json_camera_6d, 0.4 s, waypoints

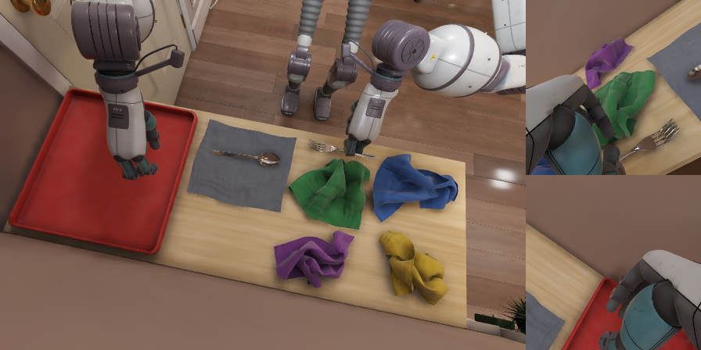R -241 -44 625, -4 29 96, -14 95 -29, 30, tips 21 33 153, 30 83 155, 6 83 154. L 225 -94 764, -4 29 96, 18 -94 29, 3, tips 24 -40 132, 27 -74 134, 8 -54 90. Base. Camera 765, 3 -29 -96
{"right": {"position": [-0.241, -0.044, 0.625], "rotation": [0.990, 0.143, -0.004, -0.138, 0.947, -0.290], "gripper": 0.030, "thumb": [0.021, 0.033, 0.153], "index": [0.030, 0.083, 0.155], "middle": [0.006, 0.083, 0.154]}, "left": {"position": [0.225, -0.094, 0.764], "rotation": [-0.983, -0.181, 0.017, 0.179, -0.941, 0.288], "gripper": 0.003, "thumb": [0.024, -0.040, 0.132], "index": [0.027, -0.074, 0.134], "middle": [0.008, -0.054, 0.090]}, "base": [0.000, 0.000, 0.000]}

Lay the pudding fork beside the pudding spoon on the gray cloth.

{"right": {"position": [-0.241, -0.044, 0.625], "rotation": [0.990, 0.143, -0.004, -0.138, 0.947, -0.290], "gripper": 0.030, "thumb": [0.021, 0.033, 0.153], "index": [0.030, 0.083, 0.155], "middle": [0.006, 0.083, 0.154]}, "left": {"position": [0.225, -0.094, 0.764], "rotation": [-0.983, -0.181, 0.017, 0.178, -0.941, 0.288], "gripper": 0.007, "thumb": [0.024, -0.038, 0.133], "index": [0.026, -0.078, 0.135], "middle": [0.008, -0.054, 0.093]}, "base": [0.000, 0.000, 0.000]}
